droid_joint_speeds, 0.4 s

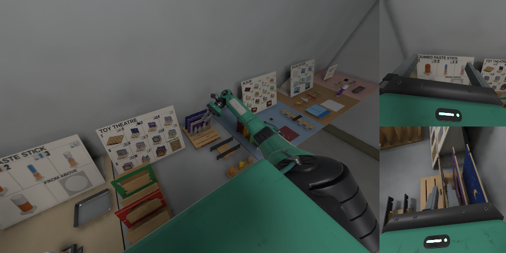R joints 36 45 -17 60 -82 99 -94, 619 -446 146, 1 79 -62, 100 -2 0, 20. L joints 13 36 49 132 -116 91 -8, 467 516 483, 95 -11 -29, -13 -99 -5, 110. Torso joints 737. Base. Head -30 46. Camera 124 -41 729, 60 -35 -72, -50 -86 0

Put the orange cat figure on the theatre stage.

[0.09, 0.08, 0.02, -0.01, 0.05, 0.11, 0.04, 0.81, 0.00, 0.00, 0.00, 0.00, 0.00, 0.00, 0.00, 0.00, 0.000, 0.000, 0.000, 0.000, 0.00, 0.00]
